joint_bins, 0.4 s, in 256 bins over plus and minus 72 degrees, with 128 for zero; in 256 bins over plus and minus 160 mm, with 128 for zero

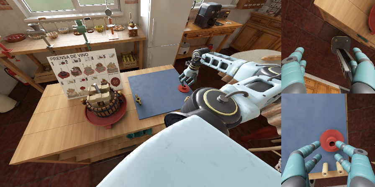R joints 92 118 -104 94 -92 77 -75, 229 -637 83, 2 0 -100, -62 -78 -1, 34, tips 19 -25 131, 19 25 131, -19 25 131, -19 -25 131. L joints 8 116 20 124 -53 97 -51, 327 306 345, 0 0 -100, 0 -100 0, 112, tips 19 66 131, 19 -66 131, -19 -66 131, -19 66 131. Torso joints 762. Base. Head -44 52. Camera 105 -54 585, 44 -43 -79, -69 -72 0

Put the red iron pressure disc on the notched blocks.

127 126 126 124 130 126 127 79 128 128 128 128 128 128 128 128 128 128 128 128 128 128 128 128 128 128 128 255 128 128 128 128 128 128 128 128 128 128 128 128 128 128 128 128 128 128
